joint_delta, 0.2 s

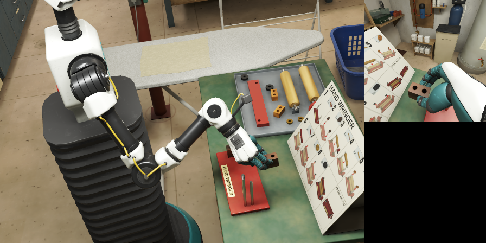R joints 13 25 113 -15 -98 105, 472 -447 201, 60 -4 -80, -12 -99 -5, 21, tips 15 27 124, 24 63 125, 6 63 126, -10 42 56, -22 42 51. Torso joints 445. Base. Camera 112 -1394 1291, 10 74 -66, 96 -25 -14

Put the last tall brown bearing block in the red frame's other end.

R501499499498500499485t501521494i499491497m499488495r499500501l500500500 B500500493
